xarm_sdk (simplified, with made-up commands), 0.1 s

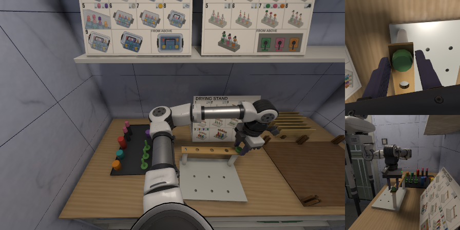R 572 -317 172, 0 0 -100, -99 -12 0, 37. Base. Camera 255 -1 649, 76 -1 -65, -1 -100 0
arm.set_servo_cartesian([572.4, -317.2, 171.6, 180.0, 0.0, -83.1])
arm.set_gripper_position(289)
base.move(0.0, 0.0, 0.0)

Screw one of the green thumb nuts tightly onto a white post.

arm.set_servo_cartesian([572.4, -317.2, 171.6, 180.0, 0.0, -61.1])
base.move(-0.1, 0.1, 0.0)
